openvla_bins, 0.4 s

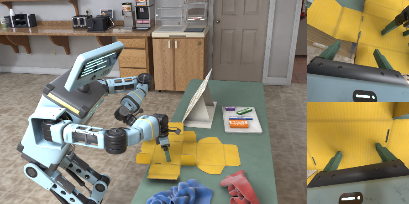R 75 281 1682, 20 89 40, 8 40 -91, 99. L -21 193 1825, 77 61 16, -14 41 -90, 100. Base. Camera 952, -5 -91 -40

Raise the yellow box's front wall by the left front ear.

128 128 128 128 128 128 232 144 141 132 128 128 127 222 128 128 128
